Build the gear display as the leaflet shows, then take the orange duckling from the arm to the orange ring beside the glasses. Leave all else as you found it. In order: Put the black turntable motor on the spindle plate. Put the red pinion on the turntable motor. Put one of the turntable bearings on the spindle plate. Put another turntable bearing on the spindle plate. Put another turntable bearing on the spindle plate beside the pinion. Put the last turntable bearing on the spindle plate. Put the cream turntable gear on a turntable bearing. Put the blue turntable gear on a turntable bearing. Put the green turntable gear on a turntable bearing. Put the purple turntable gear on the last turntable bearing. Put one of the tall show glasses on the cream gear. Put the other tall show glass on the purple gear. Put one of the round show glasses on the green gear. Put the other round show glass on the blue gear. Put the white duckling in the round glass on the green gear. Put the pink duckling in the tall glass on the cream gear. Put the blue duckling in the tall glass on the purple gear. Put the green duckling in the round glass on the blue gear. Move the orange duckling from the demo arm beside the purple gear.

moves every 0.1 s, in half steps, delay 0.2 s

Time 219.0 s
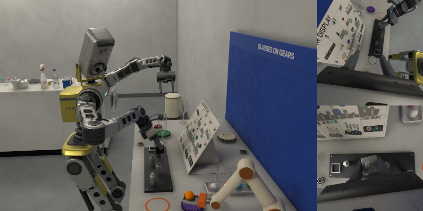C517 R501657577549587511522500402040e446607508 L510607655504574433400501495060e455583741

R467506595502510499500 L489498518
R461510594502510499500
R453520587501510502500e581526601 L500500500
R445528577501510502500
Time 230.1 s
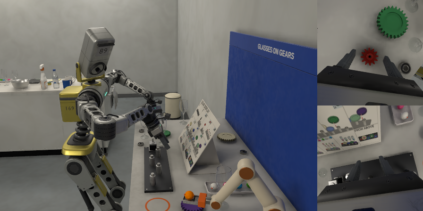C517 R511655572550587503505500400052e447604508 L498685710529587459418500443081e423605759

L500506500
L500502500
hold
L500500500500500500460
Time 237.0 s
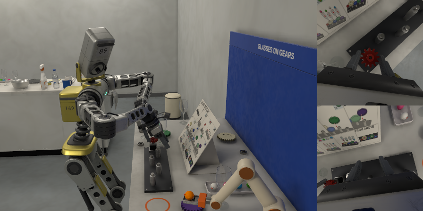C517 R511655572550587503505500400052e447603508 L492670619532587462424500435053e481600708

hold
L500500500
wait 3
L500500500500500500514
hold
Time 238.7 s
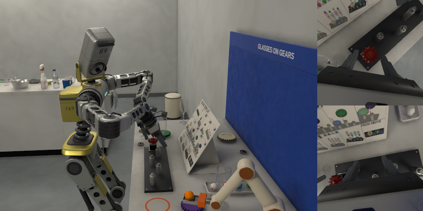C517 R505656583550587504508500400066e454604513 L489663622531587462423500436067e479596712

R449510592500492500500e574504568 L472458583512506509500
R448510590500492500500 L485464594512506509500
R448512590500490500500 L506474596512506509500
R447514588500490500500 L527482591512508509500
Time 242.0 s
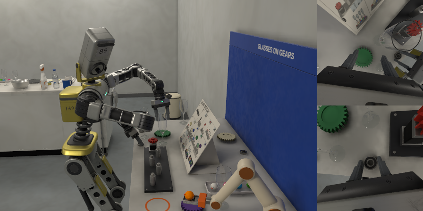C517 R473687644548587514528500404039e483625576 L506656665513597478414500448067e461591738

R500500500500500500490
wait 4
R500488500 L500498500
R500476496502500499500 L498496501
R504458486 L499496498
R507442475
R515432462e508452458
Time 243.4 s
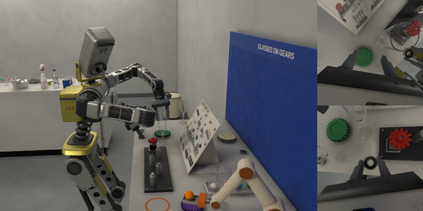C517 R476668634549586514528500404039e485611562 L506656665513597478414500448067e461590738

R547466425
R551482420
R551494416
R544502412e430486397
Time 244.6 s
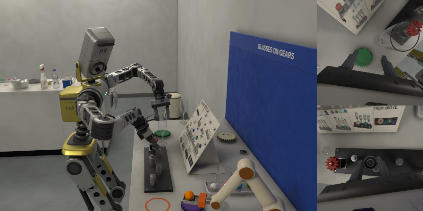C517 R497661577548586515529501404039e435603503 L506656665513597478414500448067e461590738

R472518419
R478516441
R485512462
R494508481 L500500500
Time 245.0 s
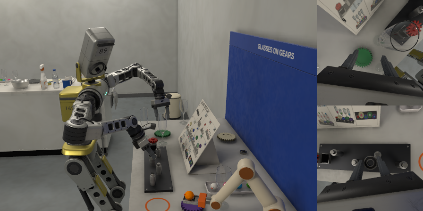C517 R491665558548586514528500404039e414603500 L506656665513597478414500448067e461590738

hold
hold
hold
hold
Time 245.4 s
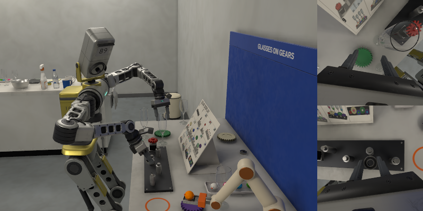C517 R490666555548587514528500404039e412603500 L506656665513597478414500448067e461590738

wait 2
R508498502
R517500506
R530500508
R537502509
R535504510
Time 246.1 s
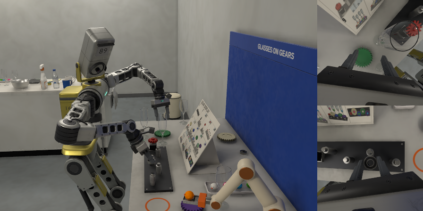C517 R493666556548587514528500404039e416603500 L506656665513597478414500448067e461590738

R529508506
R515508503
R505506501
hold
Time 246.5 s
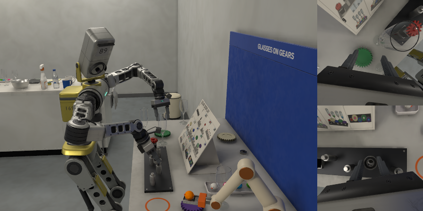C517 R500668557548587514528500404039e423604500 L506656665513597478414500448067e461590738

hold
R500500500
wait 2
R500502500
R499504498
R499508498
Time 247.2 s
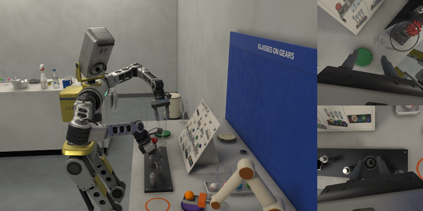C517 R500668557548587514528500404039e424604501 L506656665513597478414500448067e461590738

R500510500
R500510500
R500510500
R500510500
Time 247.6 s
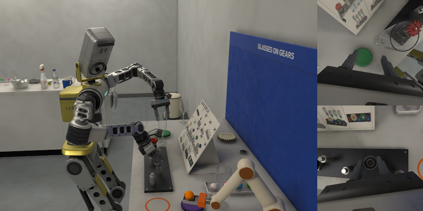C517 R500670557548586514528500404039e424604501 L506656665513597478414500448067e461590738

R500510500
R500506500
hold
hold
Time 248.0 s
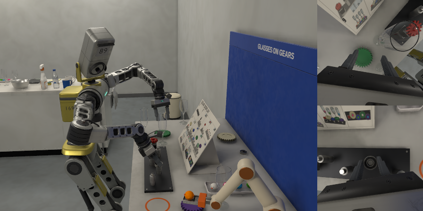C517 R500672557548586514528500404039e424605501 L506656665513597478414500448067e461590738

R500500500
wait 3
R500500500500500500514
R500500500500500500513
hold
hold
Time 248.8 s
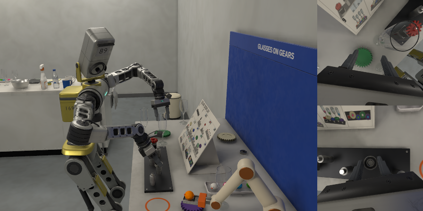C517 R500672557548586514528500404053e424605501 L506656665513597478414500448067e461590738

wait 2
R497494499 L498494513497502499500
R495484499 L495490531496504498500
R491464496 L485490555494508497500
R488446491 L475494569491512496500
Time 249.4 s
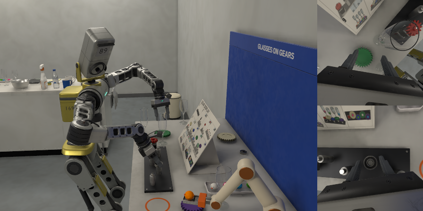C517 R500671557548587514528500404052e423604501 L506655667514596477414500449067e458591741

R487432485 L462508575490514494500
R486422480 L449522573490514494500
R487416477 L437534564488512495500
R489414476 L430542551488512495500
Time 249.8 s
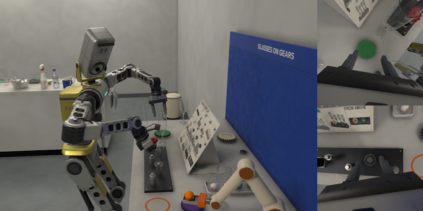C517 R497658554548586514528500404052e415602500 L499655682515594469410500457067e440596753

R489418476 L427546542489512497500
R490426478 L426550536489512497500
R493444483 L426550531489510497500
R496464489 L430546526491508496500
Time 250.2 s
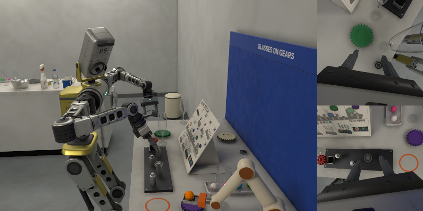C517 R494640549548586514528500404052e410602500 L484664693515590459406500466067e417603759

R499482494 L448534518492508498500
L468522512
L483512507498502501500
L495504503
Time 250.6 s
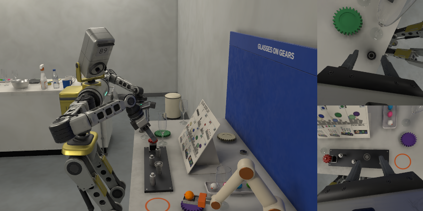C517 R493633547548586514528500404052e409602500 L470673698514587452404500472067e403604760

hold
hold
hold
L501508497
L502520492
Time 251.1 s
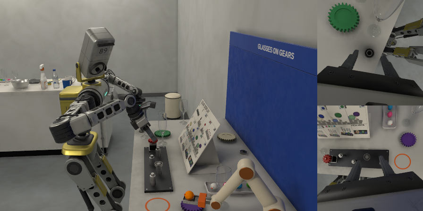C517 R494633547548586514528500404052e409602500 L469674698514586452404500472067e402604759

L503534489
L504544486
L502542487502500499500
L501534490
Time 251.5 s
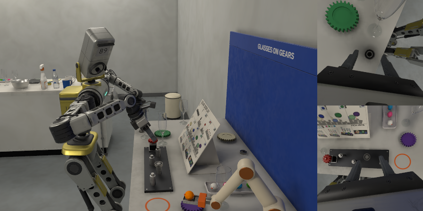C517 R493633547548586514528500404052e409602500 L470680696514586452404500472067e408604760

L501522495
L499512498
L500506500
hold
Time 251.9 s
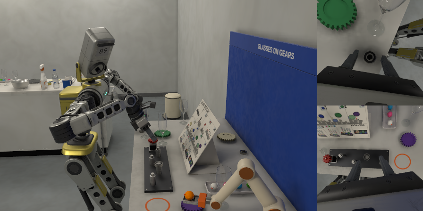C517 R494633547548586514528500404052e409602500 L470686694514587452404500472067e412605760

L500500500
L500498500500500500460
L500498500500500500460
L500500500500500500460
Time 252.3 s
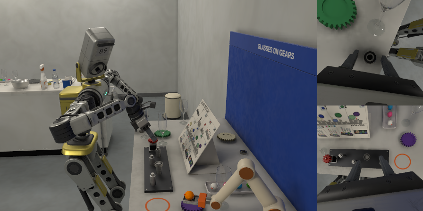C517 R494633547548586514528500404052e409602500 L470687694514587452404500472067e412605760

L500500500500500500462
hold
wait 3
R500498500 L500490500
L501476502
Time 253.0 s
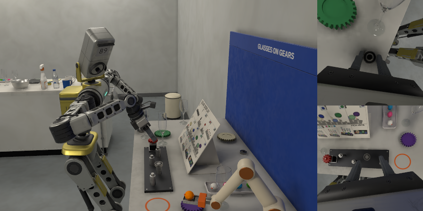C517 R494633547548586514528500404052e409602500 L470686694514587452404500472039e412605760

R502498499 L504452500
R502498499 L508430498
R500498500 L513414495
L520404491
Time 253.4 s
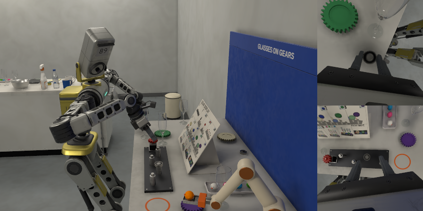C517 R494632547548586514528500404052e409602500 L471676694514587452404500472039e408604760

L523402487
L523402484
L523402480
L523404475
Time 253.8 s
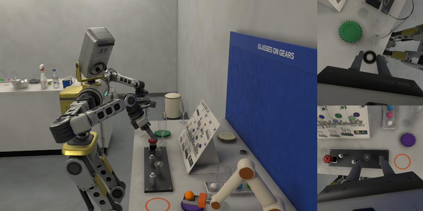C517 R494632547548586514528500404052e410602500 L475655692514587453404500472039e409603760

L522412462
Re500502500 L521422449e565468493
L519444429e574458485
L518468414
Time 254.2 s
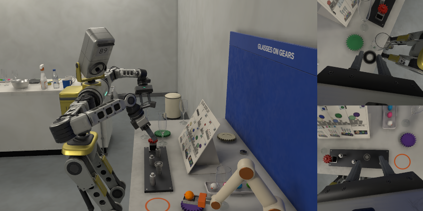C517 R494632547548587514528500404052e410602500 L480635684514587453404500472039e421598759

L513490405
L510504400
L509520398
L507530399e590476444
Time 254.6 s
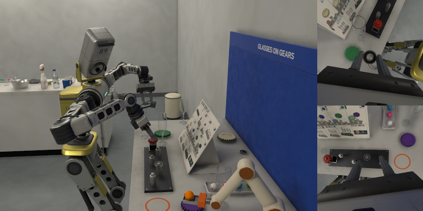C517 R494632547548586514528500404052e410603500 L483632664514587453404500472039e440590752

L506536402e586480437
R500500500 L505540405497500499500e581486428
L505542405
L506544406
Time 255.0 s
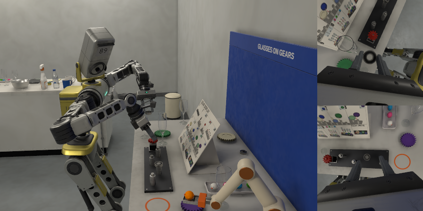C517 R494632547548586514528500404052e410603500 L485639642514587453404500472039e460585738

L505544407
L505544407
L506546406e551516404
L506546406e542520404
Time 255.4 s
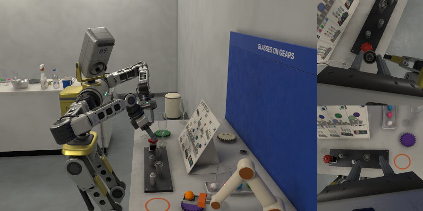C517 R494632547548586514528500404052e410603500 L486649621514587452404500472039e475587718

L506546406e534528402
L506546406e526532404
L507544411e517532405
L506540418
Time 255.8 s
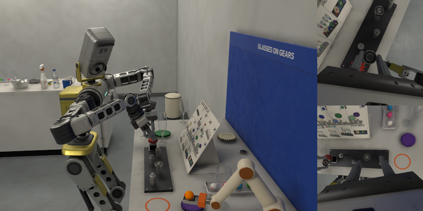C517 R494632547548586514528500404052e410603500 L487659601514587452404500472039e483592696

L505530437
L505520460
L503510482
hold
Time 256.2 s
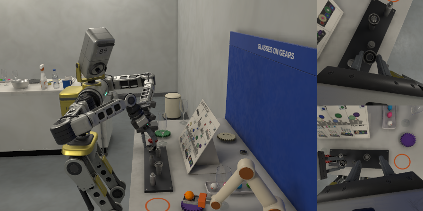C517 R494632547548586514528500404052e410603500 L488666586514587452404500472039e484597682

hold
hold
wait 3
L501500495
L504500484
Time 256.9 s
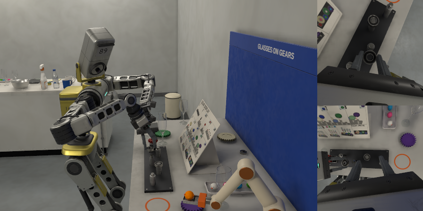C517 R494632547548586514528500404052e410603500 L488666586514587452404500472039e484598681

L507502473
L508502466
L507504468
L507506475
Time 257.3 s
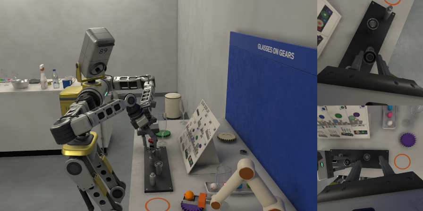C517 R494632547548586514528500404052e410603500 L490666581514587452404500472039e484599676

L504508486
L501506495
L502504499
L500502500
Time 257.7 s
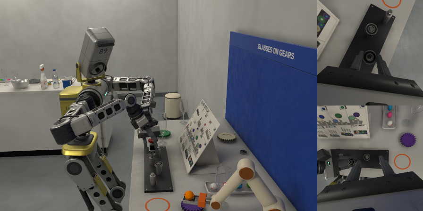C517 R494632547548586514528500404052e410603500 L490668577514587452404500472039e483601673

hold
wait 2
L500502500
L500506500
L500510500501500502500
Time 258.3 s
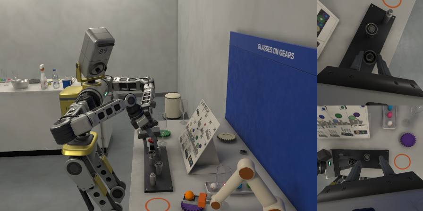C517 R494632547548586514528500404052e410603500 L490668577514587452404500472039e483601673

L500510500
L498510501
L498510501
L498510501
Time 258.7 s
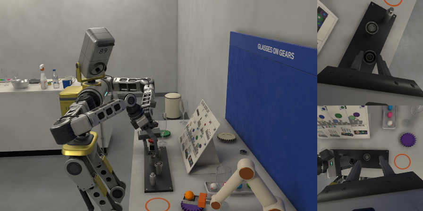C517 R494632547548586514528500404052e410603500 L490671577513587452404499472039e483603672

L498508501
hold
hold
L498502501500500500514
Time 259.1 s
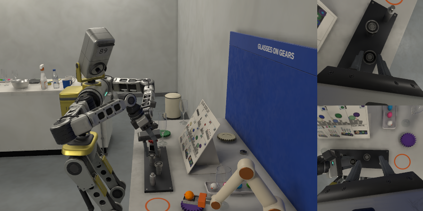C517 R494632547548586514528500404052e410603500 L490672577514587452404500472039e483603672

hold
hold
hold
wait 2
L503492501
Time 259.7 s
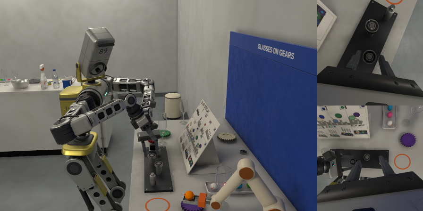C517 R494632547548586514528500404052e410603500 L490672577514587452404500472053e483603672

L501484502
L499474505
L498468508
L500472507
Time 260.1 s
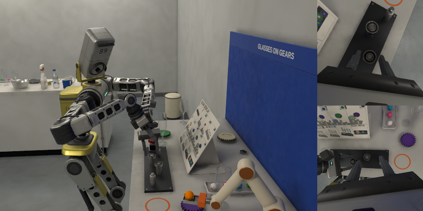C517 R494632547548586514528500404052e410603500 L490669578514587452404500472053e483602673

L499480505
L499490503
hold
hold
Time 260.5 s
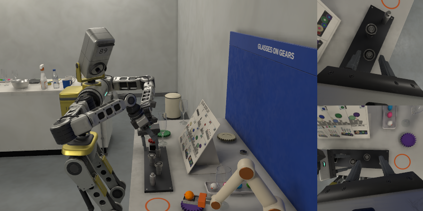C517 R494632547548586514528500404052e410603500 L490664579514587452404500472053e483599675

B504500500
L500500500 B516500500
B532500500
B545500500
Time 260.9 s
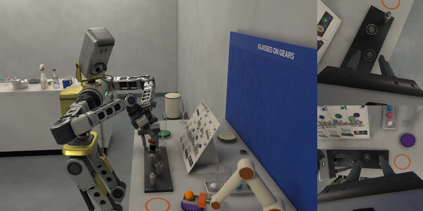C517 R496632547549586514528500404052e413603500 L492664579514587452404500472053e486599675

B549500499
B544500499
B531500500
B515500500
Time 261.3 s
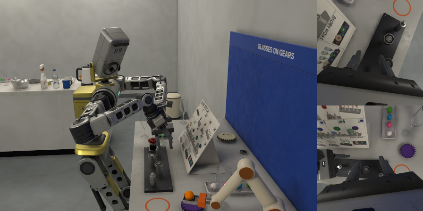C517 R516632548548587514528500404052e432603500 L513665579514587452404500472053e506599675

hold
hold
hold
hold
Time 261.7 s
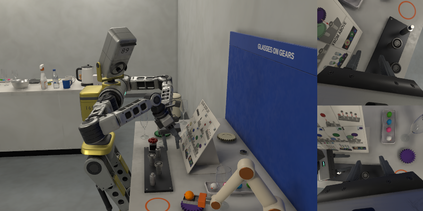C517 R520632548548586514528500404052e436603500 L516664579514587452404500472053e510599676

hold
hold
L504496516500496500513
L513492534503490501500
L521486562505484501500
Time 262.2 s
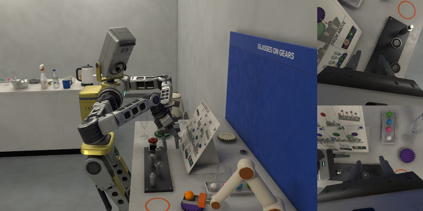C517 R520632548548586514528500404052e436603500 L516664580514587452404500472053e510598677

L527482584505478501500
L532478597505474501500
L534478600506474503500
L533478601506472503500e486470577
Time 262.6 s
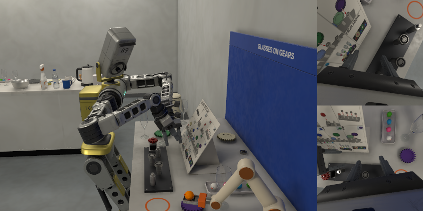C517 R520632548548586514528500404052e436603500 L521661595520588457409500459066e510594690

L534478603506472503500e481470575
L532478604506472506500e476476578
L527480604506472506500
L526484605505472504500
